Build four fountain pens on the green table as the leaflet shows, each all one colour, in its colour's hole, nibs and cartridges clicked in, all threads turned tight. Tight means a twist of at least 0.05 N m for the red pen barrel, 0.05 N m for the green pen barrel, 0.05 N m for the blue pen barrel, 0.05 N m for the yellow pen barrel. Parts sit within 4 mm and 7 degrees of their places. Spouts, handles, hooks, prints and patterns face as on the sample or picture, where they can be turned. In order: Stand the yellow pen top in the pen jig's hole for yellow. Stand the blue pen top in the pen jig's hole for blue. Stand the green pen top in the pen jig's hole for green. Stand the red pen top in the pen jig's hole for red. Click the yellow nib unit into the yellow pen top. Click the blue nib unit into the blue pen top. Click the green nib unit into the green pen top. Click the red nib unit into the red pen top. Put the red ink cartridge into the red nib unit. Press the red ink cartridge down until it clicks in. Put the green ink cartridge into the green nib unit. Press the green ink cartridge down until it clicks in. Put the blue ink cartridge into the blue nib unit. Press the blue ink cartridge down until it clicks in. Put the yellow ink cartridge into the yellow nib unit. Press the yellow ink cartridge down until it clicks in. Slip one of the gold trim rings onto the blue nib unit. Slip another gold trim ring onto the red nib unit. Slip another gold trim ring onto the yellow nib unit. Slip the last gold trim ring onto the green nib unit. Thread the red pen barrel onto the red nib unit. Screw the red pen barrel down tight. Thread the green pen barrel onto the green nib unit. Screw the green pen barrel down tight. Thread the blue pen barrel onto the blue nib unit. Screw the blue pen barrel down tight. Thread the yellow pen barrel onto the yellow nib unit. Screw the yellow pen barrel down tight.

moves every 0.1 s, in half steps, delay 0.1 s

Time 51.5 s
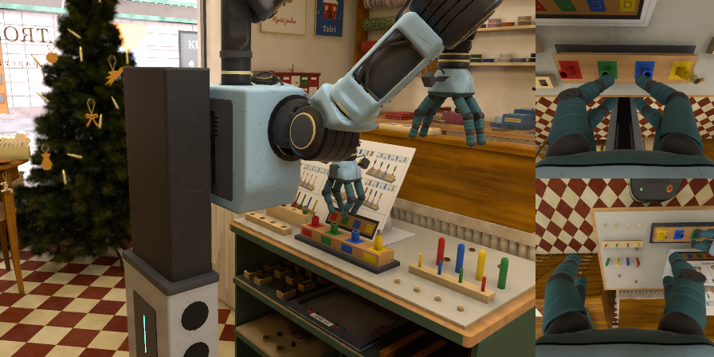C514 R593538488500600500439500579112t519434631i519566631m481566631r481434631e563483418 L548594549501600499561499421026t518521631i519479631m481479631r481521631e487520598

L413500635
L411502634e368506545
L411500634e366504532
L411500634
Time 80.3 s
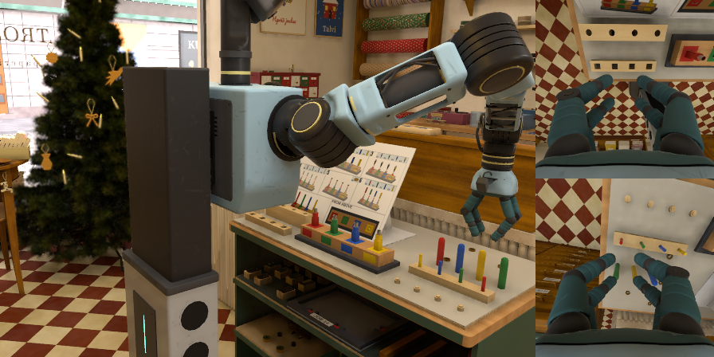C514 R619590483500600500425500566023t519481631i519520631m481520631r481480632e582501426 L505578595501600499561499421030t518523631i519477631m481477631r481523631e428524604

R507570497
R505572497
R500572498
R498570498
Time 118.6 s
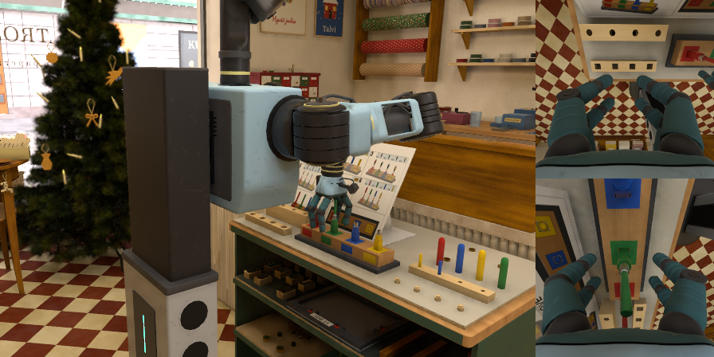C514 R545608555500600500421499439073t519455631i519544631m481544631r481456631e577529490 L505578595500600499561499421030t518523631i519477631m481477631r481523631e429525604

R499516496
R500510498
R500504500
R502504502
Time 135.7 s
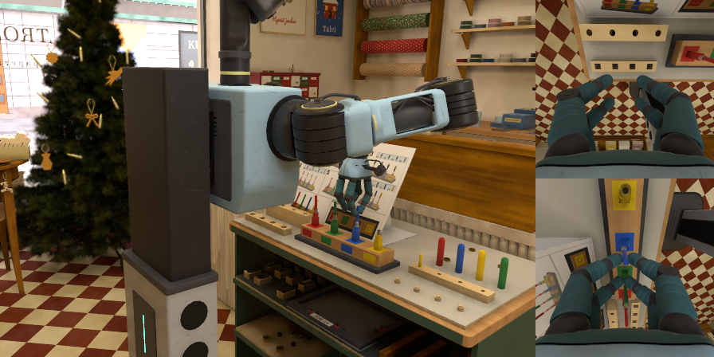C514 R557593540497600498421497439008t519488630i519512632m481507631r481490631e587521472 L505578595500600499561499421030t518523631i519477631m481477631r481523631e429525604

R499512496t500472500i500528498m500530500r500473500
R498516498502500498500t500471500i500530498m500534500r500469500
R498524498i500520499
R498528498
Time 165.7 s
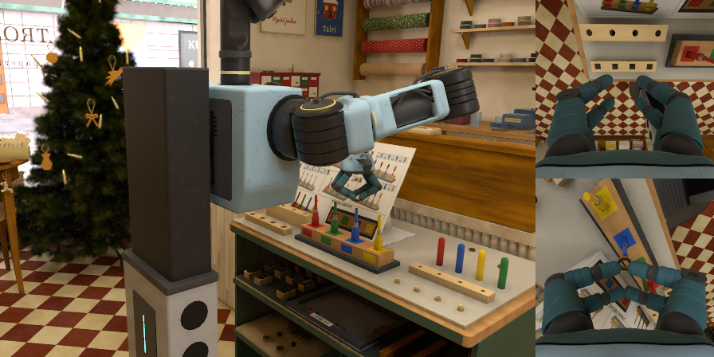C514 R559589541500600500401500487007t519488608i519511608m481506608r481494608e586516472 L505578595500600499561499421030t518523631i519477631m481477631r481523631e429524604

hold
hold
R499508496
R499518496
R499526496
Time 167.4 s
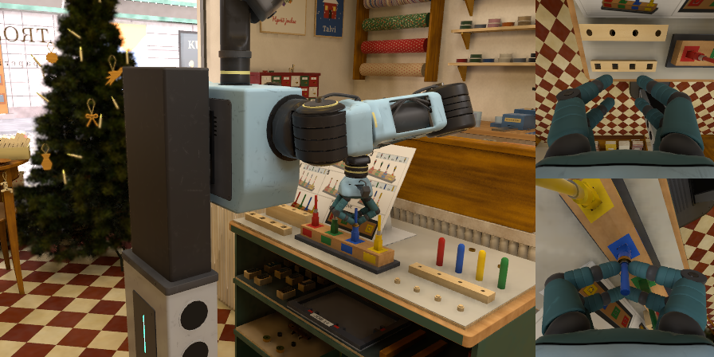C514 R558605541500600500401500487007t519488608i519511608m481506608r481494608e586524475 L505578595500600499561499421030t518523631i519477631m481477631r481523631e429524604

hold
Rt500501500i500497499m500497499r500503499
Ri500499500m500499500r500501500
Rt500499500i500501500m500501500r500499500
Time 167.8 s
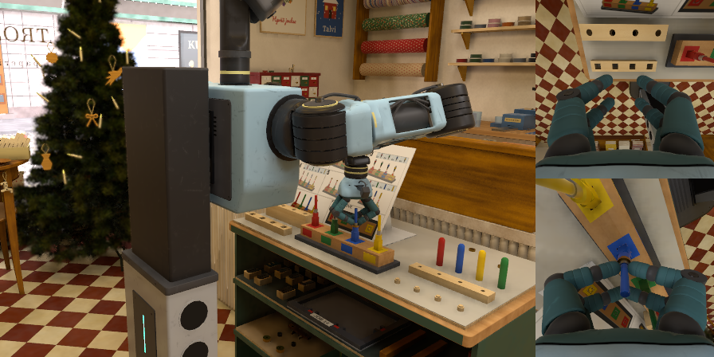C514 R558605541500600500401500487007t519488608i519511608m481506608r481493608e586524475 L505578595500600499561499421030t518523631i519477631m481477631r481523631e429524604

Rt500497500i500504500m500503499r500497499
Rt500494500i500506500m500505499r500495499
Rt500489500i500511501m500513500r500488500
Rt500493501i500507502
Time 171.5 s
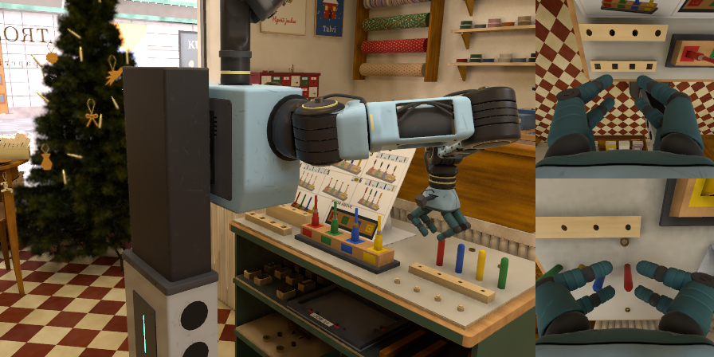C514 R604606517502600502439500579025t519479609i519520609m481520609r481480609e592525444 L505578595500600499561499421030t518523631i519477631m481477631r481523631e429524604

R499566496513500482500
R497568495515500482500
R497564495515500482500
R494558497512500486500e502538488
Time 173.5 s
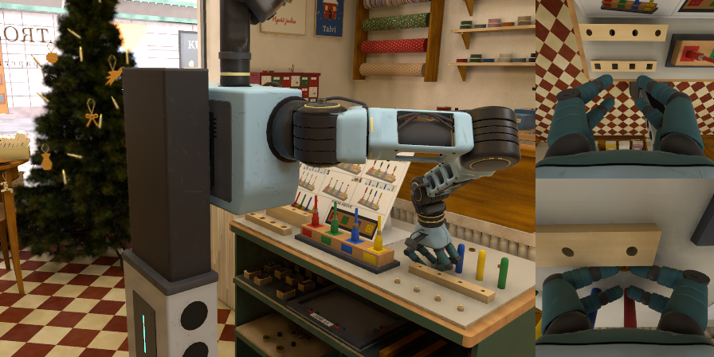C514 R604625516517598513439500579009t519488609i519513609m481508609r481492609e592533443 L505578595500600499561499421030t518523631i519477631m481477631r481523631e429525604

Rt500500501i500500501m500499500r500501500
Rt500502499i500497498m500499498r500502498
Ri500496498m500498497r500502497
R498500498
R498494498i500497499
R498488498
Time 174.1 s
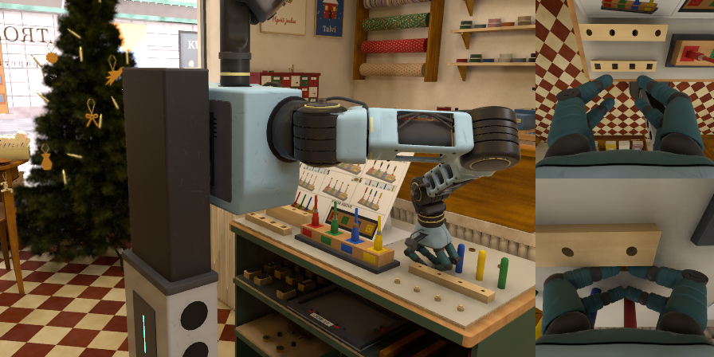C514 R604625516517598513439500579007t519488608i519511607m481506608r481493607e592533442 L505578595500600499561499421030t518523631i519477631m481477631r481523631e429525604

R500480498
R498472500t500502499m500498499r500502499
R498460500i500499500m500499500r500501500
R498436500t500501500
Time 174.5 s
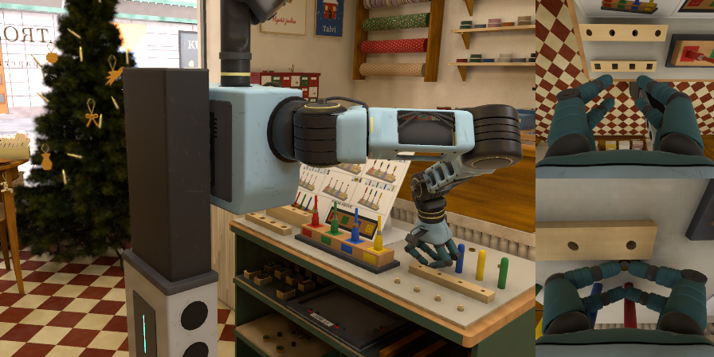C514 R604621516517598513439500579007t519489608i519511608m481506608r481493608e592532441 L505578595500600499561499421030t518523631i519477631m481477631r481523631e429525604

R500412498
R500392498
R498380498i500498499e493456477
R494378501t500502499m500498499r500502499e492452483
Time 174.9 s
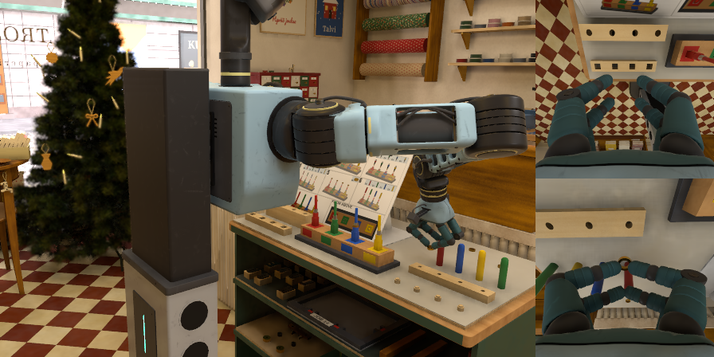C514 R604604516518597514439500579007t519489609i519511608m481507608r481493608e591526436 L505578595500600499561499421030t518523631i519477631m481477631r481523631e429525604

R489382506500498500500i500497499e493454495
R470402524500492500500m500497499r500503499
R449428541500488500500i500496497m500497498r500503498
R419458565498482502500i500496497
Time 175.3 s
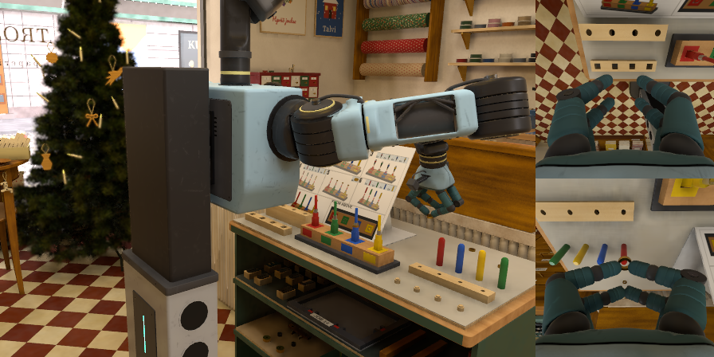C514 R600587520517597514437500577006t519489609i519511609m481506608r481493608e591519437 L505578595500600499561499421030t518523631i519477631m481477631r481523631e429524604

R396480584498476502500i500496498r500502499
R380494597500472500500i500498499m500499499e496480611
R373498604502470500500
R371500604502470500500
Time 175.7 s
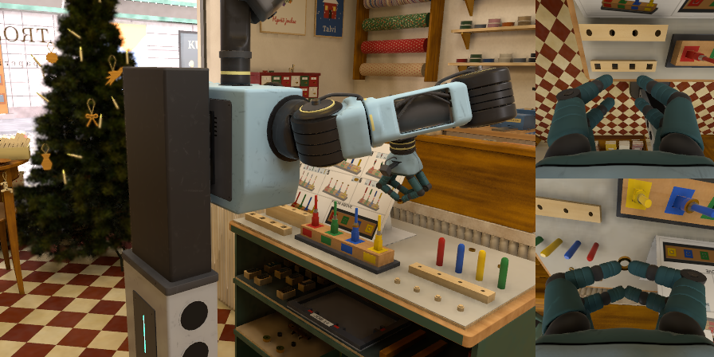C514 R582585535515598516426501567006t519489609i519511609m481506608r481493608e590515453 L505578595500600500561499421030t518523631i519477631m481477631r481523631e429525604

R369498604502470502500i500497498m500498499
R369500602502470502500m500497499
R369500602502472502500i500496497m500497498r500503498
R374500600502472500500t500503498
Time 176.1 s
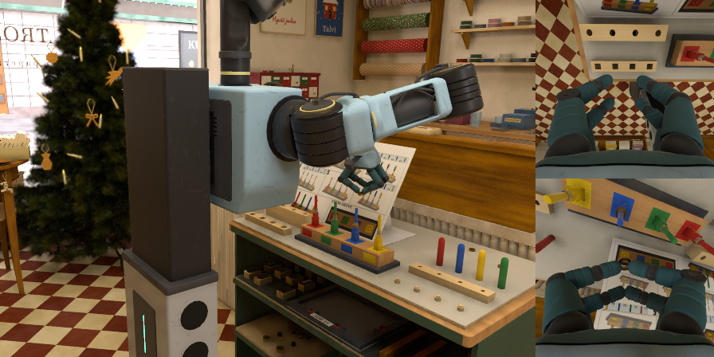C514 R561585553512598518416500554006t519489609i519511609m481506608r481493608e584515474 L505578595500600500561499421030t518523631i519477631m481477631r481523631e429525604

R378500597502472500500m500497498
R394500583502476500500
R415504566502480500500
R445508540
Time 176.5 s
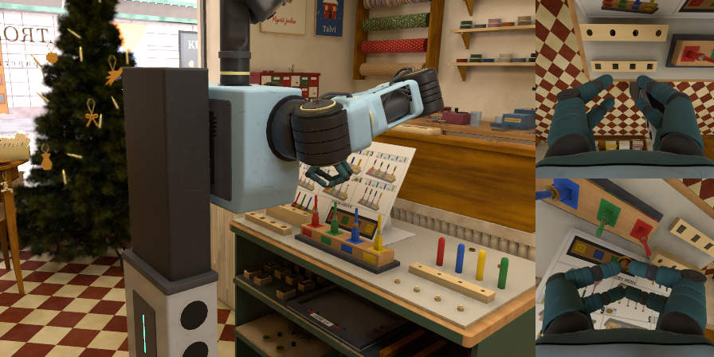C514 R542585568509598519409501541006t519489609i519511609m481506608r481494608e574517492 L505578595500600499561499421030t518523631i519477631m481477631r481523631e429525604

R472514522504492501500
R489514506
R496512501t500502499i500497498m500498499r500502499
Rt500501499
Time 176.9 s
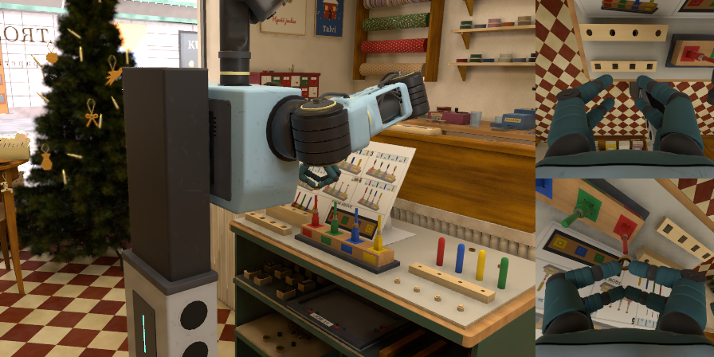C514 R538587571508598520408500538006t519489609i519512609m481506608r481494608e571519495 L505578595500600499561499421030t518523631i519477631m481477631r481523631e429525604

hold
R500500498
hold
hold
hold
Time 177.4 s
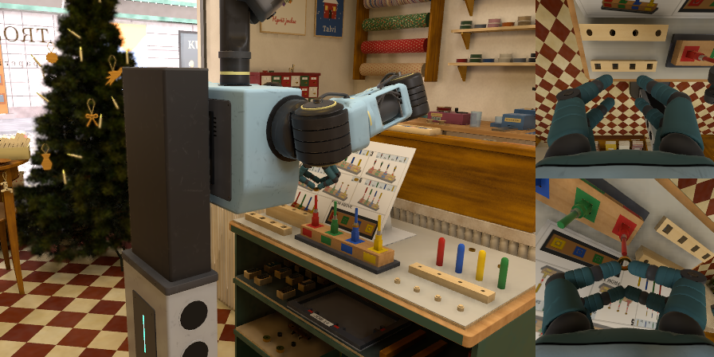C514 R538588571508598520408500538006t519489609i519511609m481506609r481493608e571519495 L505578595500600499561499421030t518523631i519477631m481477631r481523631e429525604

R500508498
R500516498
R501526496
R501528496
R501532496e497510506
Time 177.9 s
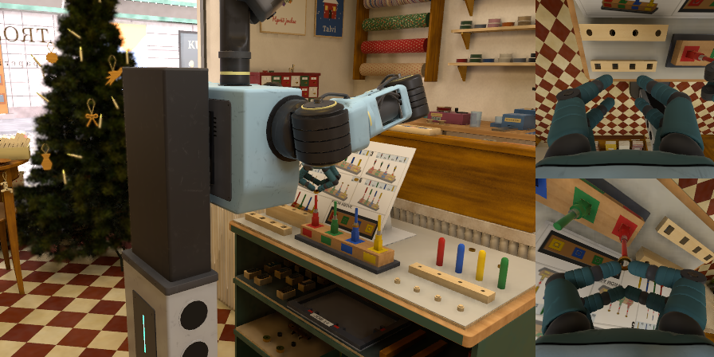C514 R538591571509598520408500538006t519489609i519511609m481506609r481493608e571521495 L505578595500600499561499421030t518523631i519477631m481477631r481523631e429525604

R499534496
R500536498500500500500
R501536496
R500536498
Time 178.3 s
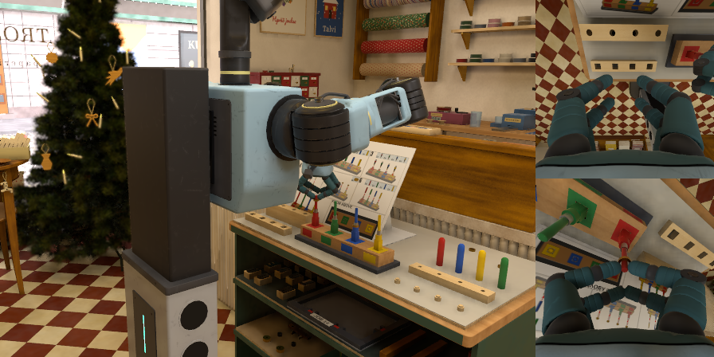C514 R538597571508598520408500538006t519489609i519511609m481506609r481493608e571523496 L505578595500600499561499421030t518523631i519477631m481477631r481523631e429524604

R501536496
R500530498
R501524496
R498516498
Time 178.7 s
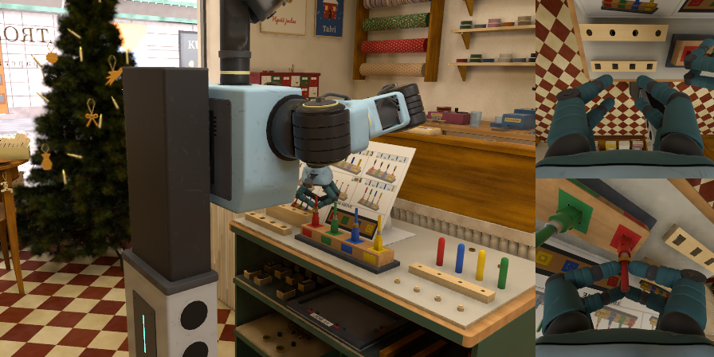C514 R539603571508598520408500538006t519489609i519511609m481506609r481493608e570526497 L505578595500600499561499421030t518523631i519477631m481477631r481523631e429524604

hold
hold
hold
Rt500501500i500498499m500499499r500501499
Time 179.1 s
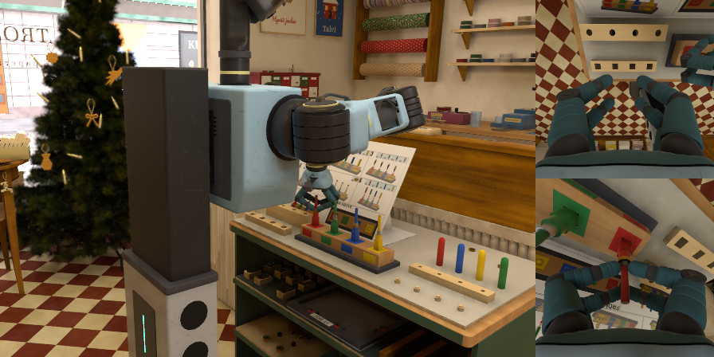C514 R538604571508598520408500538007t519488608i519511608m481506609r481493608e570526497 L505578595500600499561499421030t518523631i519477631m481477631r481523631e429524604

Ri500499500r500501500
R501500496t500499500i500501500m500501500r500499500
Rt500497500i500504500m500503500r500497500
Rt500494500i500506500m500505500r500494500
Rt500489500i500511500m500513500r500488500
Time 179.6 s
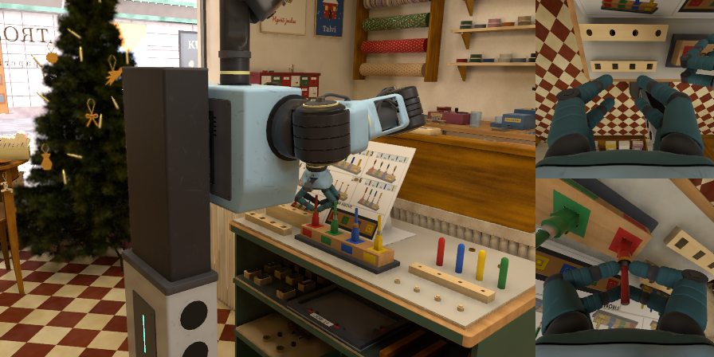C514 R538604571508598520408500538012t519486609i519514608m481509609r481491609e570526497 L505578595500600499561499421030t518523631i519477631m481477631r481523631e429524604

Rt500494500i500507500r500489500
hold
Rr500496500
hold
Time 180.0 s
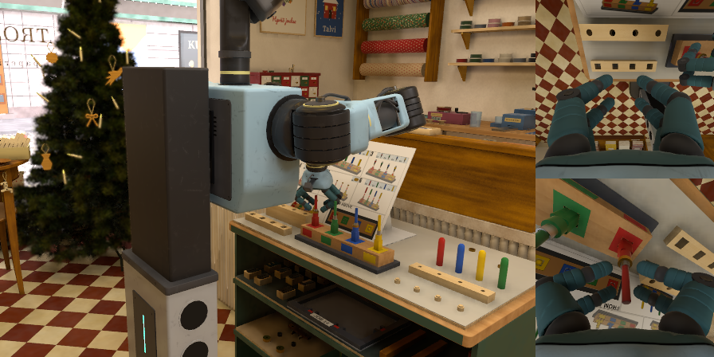C514 R539604571508598520408500538025t519480609i519521609m481520609r481480609e570526497 L505578595500600499561499421030t518523631i519477631m481477631r481523631e429524604

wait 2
R500496498
R498486498
R500470498
R498444498
R503426496
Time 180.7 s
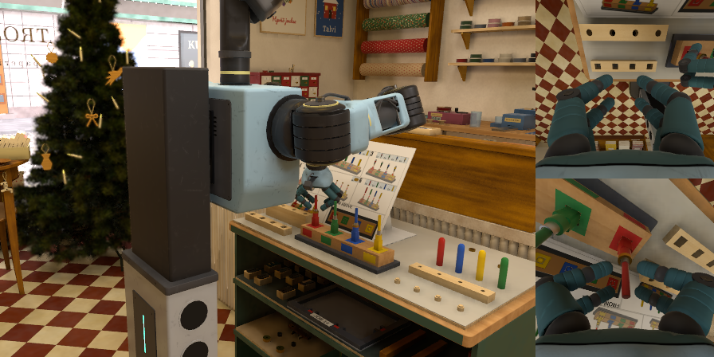C514 R539601571508598520408500538025t519480609i519521609m481520609r481480609e571524496 L505578595500600499561499421030t518523631i519477631m481477631r481523631e429524604

R514426488
R530442478502504498500
R558466462504506499500
R585484448507510497500
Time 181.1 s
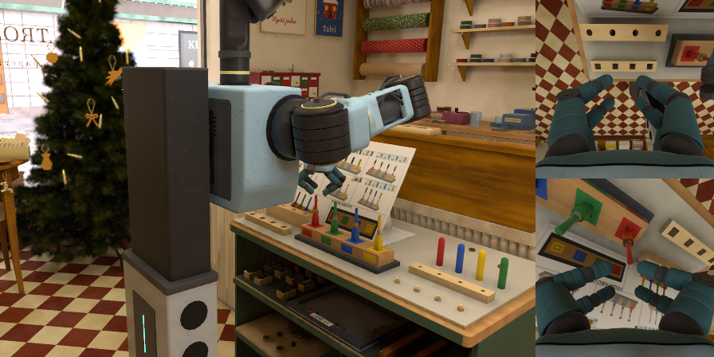C514 R541590569509597521408500539025t519480609i519521609m481520609r481480609e574519491 L505578595500600499561499421030t518523631i519477631m481477631r481523631e429524604

R605494435509512497500
R614498428509514495500
R618498425509514495500e552490399
R618498425509514493500e544492397
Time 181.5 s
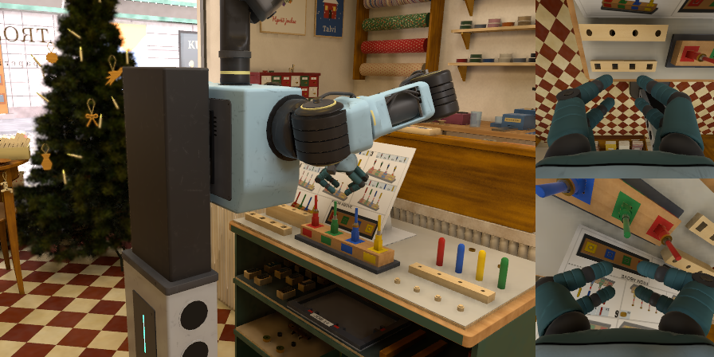C514 R559589559512596525411500545025t519480609i519521609m481520609r481480609e584517476 L505578595500600499561499421030t518523631i519477631m481477631r481523631e429524604

R618498425509514493500e536496396
R618498427509514495500e530504397
R621498435507514495500e522508404
R623498446507514493500e514508419
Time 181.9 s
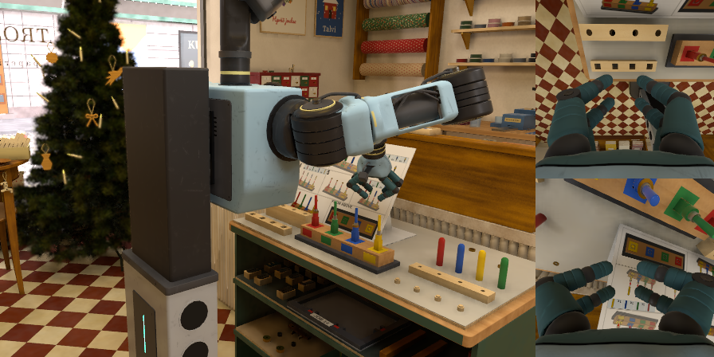C514 R579589547517594530415499552025t519480609i519521609m481520609r481480609e590517458 L505578595500600499561499421030t518523631i519477631m481477631r481523631e429525604

R623498464507512493500
R618498481507512493500
R613498499505510495500
R612498511505510495500
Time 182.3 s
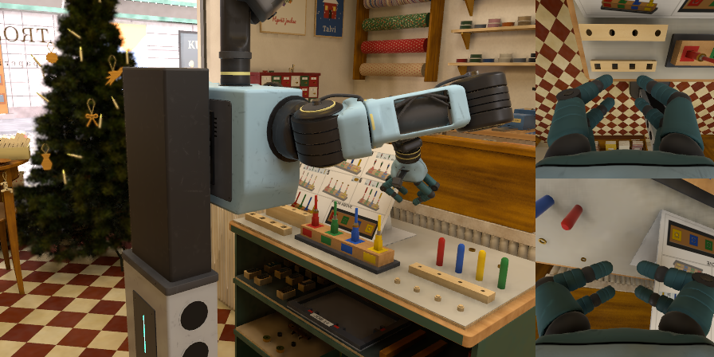C514 R600588542522592532418500558025t519480609i519521609m481520609r481480609e591519450 L505578595500600499561499421030t518523631i519477631m481477631r481523631e429525604

R610498519505508495500
R612498521507508495500
R610498523507508495500
R610498523507510495500
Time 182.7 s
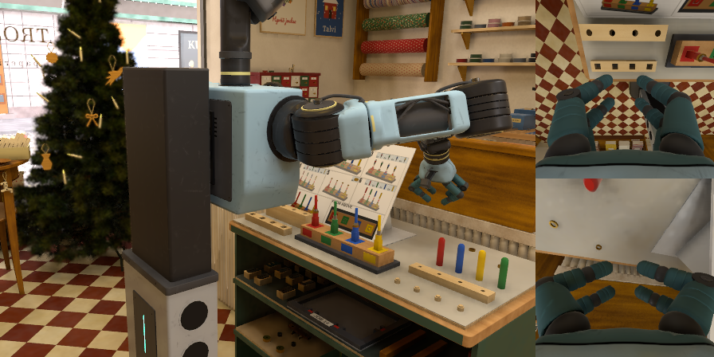C514 R617588544525591533421500561025t519480609i519521609m481520609r481480609e592522452 L505578595500600499561499421030t518523631i519477631m481477631r481523631e429525604

R608504522507510493500
R606514522505508493500
R594536520505508493500
R578560518
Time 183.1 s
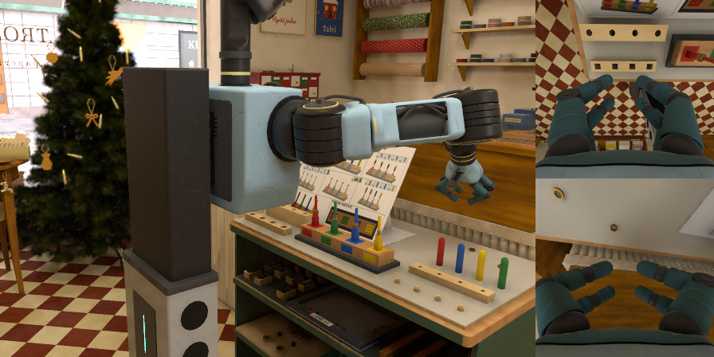C514 R638590548530589535424500566025t519480609i519521609m481520609r481480609e591528461 L505578595500600500561499421030t518523631i519477631m481477631r481523631e429525604

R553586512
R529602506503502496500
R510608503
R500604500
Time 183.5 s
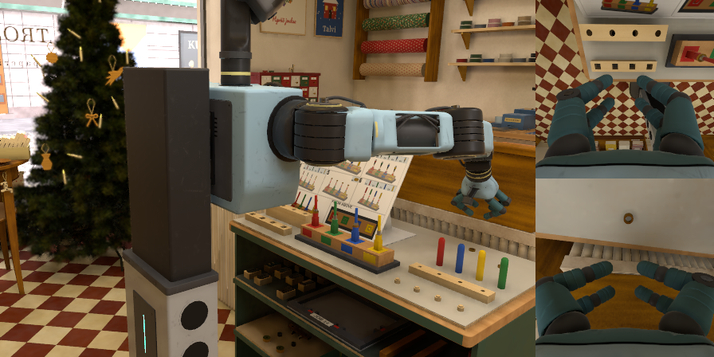C514 R647604550532588535426500567025t519480609i519521609m481520609r481480609e589538469 L505578595500600500561499421030t518523631i519477631m481477631r481523631e429525604

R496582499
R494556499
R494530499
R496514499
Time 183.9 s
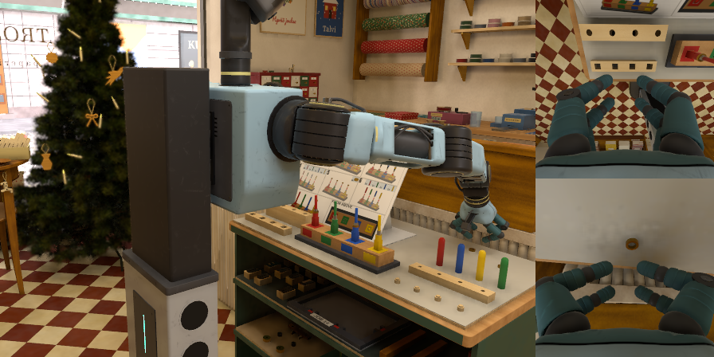C514 R647617551532588535426500567025t519480609i519521609m481520609r481480609e586545472 L505578595500600499561499421030t518523631i519477631m481477631r481523631e428525604

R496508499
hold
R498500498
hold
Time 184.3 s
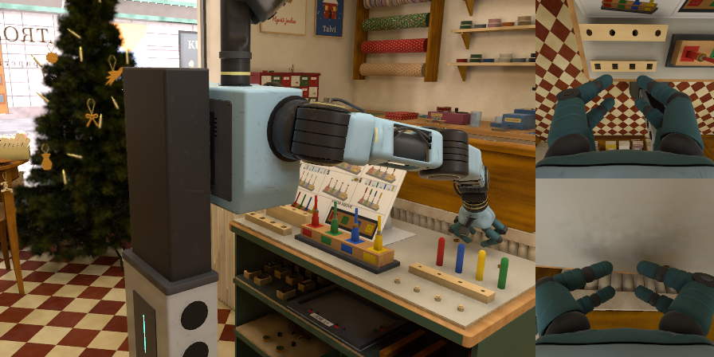C514 R647619551532588535426500567025t519480609i519521609m481520609r481480609e586545473 L505578595500600499561499421030t518523631i519477631m481477631r481523631e429525604

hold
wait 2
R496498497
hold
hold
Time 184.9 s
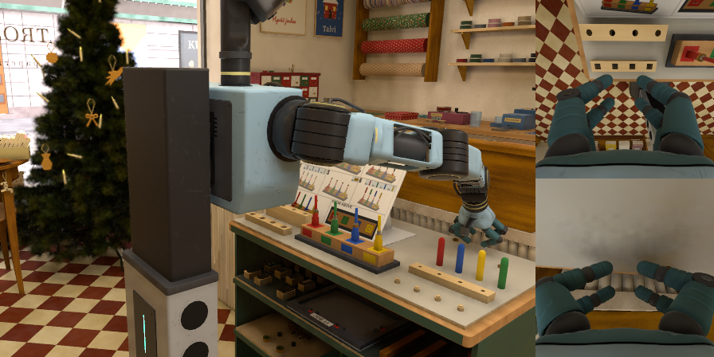C514 R647619551532588535426500567025t519480609i519521609m481520609r481480609e586545472 L505578595500600499561499421030t518523631i519477631m481477631r481523631e429525604

hold
R498484498
R498468498
R499442496e512462490
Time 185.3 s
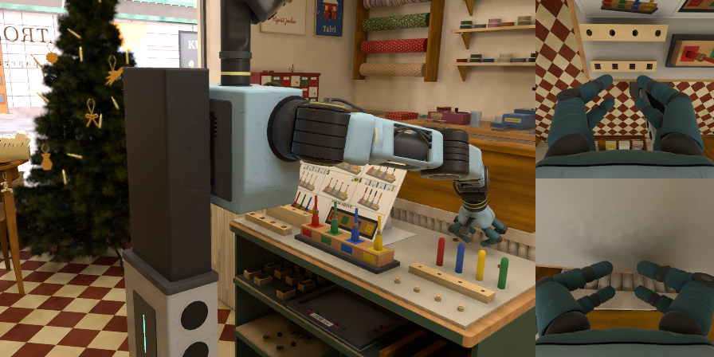C514 R647617551533588535426500567025t519480609i519521609m481520609r481480609e587544472 L505578595500600499561499421030t518523631i519477631m481477631r481523631e429525604

R500424490500500502500
R502422474497500504500
R507436451495500507500
R516462420490500511500
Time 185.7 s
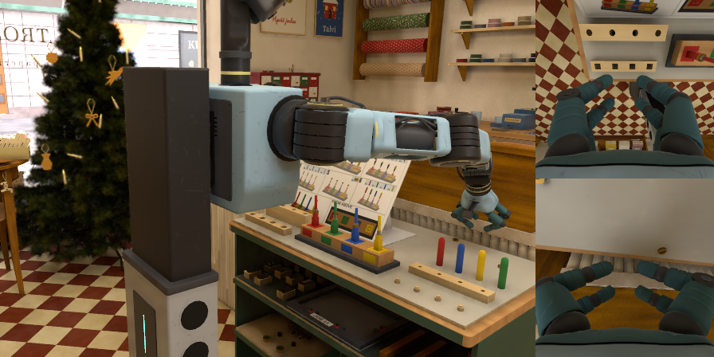C514 R647605548531589534426500567025t519480609i519521609m481520609r481480609e589536467 L505578595500600499561499421030t518523631i519477631m481477631r481523631e429525604

R524486392486500514500
R525514384483500516500
R522540392484500514500
R514566419488500510500
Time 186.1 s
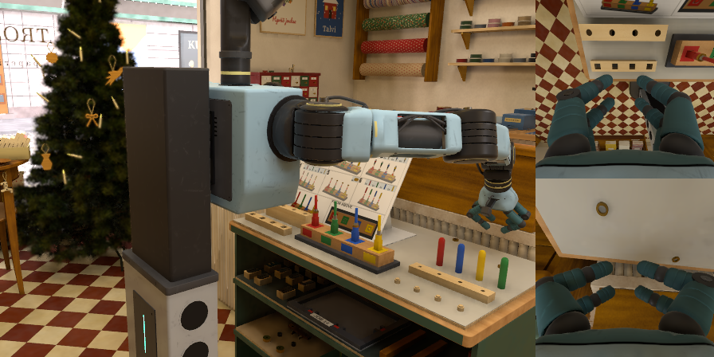C514 R651606530524593527426500567025t519480609i519521609m481520609r481480609e592535457 L505578595500600499561499421030t518523631i519477631m481477631r481523631e429525604

R510578449491500507500
R504570472
R500550488
R499528496
